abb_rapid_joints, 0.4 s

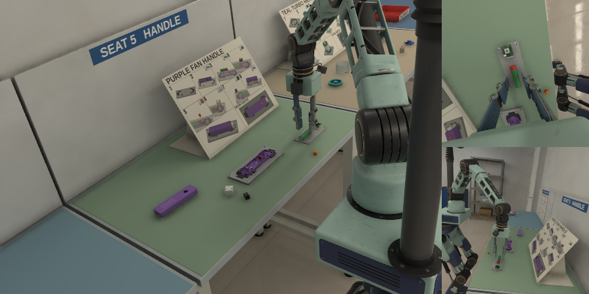R joints 53 50 16 83 -16 49 -122, 454 -391 52, 1 0 -100, -100 1 -1, 36. Torso joints 353. Base. Camera -246 725 785, 60 -61 -51, -76 -63 -14
MoveAbsJ [53.2,49.6,16.0,83.5,-15.9,48.9,-121.8], vmax, fine, tool0;
g_MoveTo 35.9;
Set_torso [353.0];
Set_base [0.0,0.0,0.0];

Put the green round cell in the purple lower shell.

MoveAbsJ [53.1,50.7,15.7,83.7,-16.2,47.6,-121.6], vmax, fine, tool0;
Set_base [-0.1,0.0,0.0];
